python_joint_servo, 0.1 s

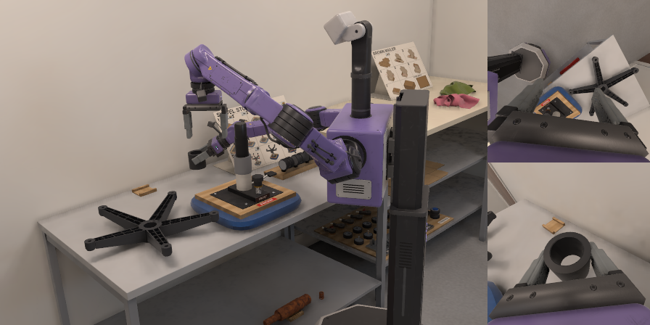R joints 74 44 98 64 73 25 -4, 783 -278 818, 82 29 -49, 34 -94 0, 73. L joints 160 52 49 87 4 -145 4, 440 344 1134, 0 0 -100, 98 17 0, 94. Torso joints 612. Base. Camera -206 1754 1600, 33 -88 -34, -94 -34 -6
right.servo_j([1.297, 0.767, 1.709, 1.126, 1.270, 0.442, -0.078])
right.gripper.move(0.073)
left.servo_j([2.788, 0.908, 0.857, 1.517, 0.072, -2.524, 0.074])
left.gripper.move(0.094)
torso.move(0.612)
base.move(0.000, 0.000, 0.000)

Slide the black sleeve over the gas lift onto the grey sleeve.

right.servo_j([1.388, 0.701, 1.733, 1.093, 1.459, 0.622, -0.393])
right.gripper.move(0.068)
left.servo_j([2.789, 0.908, 0.856, 1.517, 0.073, -2.525, 0.075])
